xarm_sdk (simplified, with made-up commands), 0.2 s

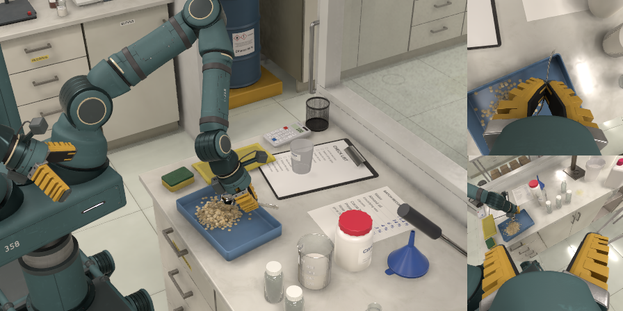R 402 -23 392, 41 69 -60, 84 -54 -4, 87. L 412 411 95, 26 35 -90, 80 -60 0, 0. Camera 1406 -386 1127, -65 49 -57, 63 78 -4
right.set_servo_cartesian([402.3, -22.6, 391.9, -176.0, -53.2, 53.9])
right.set_gripper_position(848)
left.set_servo_cartesian([412.1, 411.3, 94.8, -179.9, -25.6, 53.3])
left.set_gripper_position(0)

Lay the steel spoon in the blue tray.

right.set_servo_cartesian([402.4, -22.4, 391.6, -176.0, -53.2, 53.8])
left.set_servo_cartesian([405.5, 387.8, 84.8, -179.9, -25.1, 49.3])
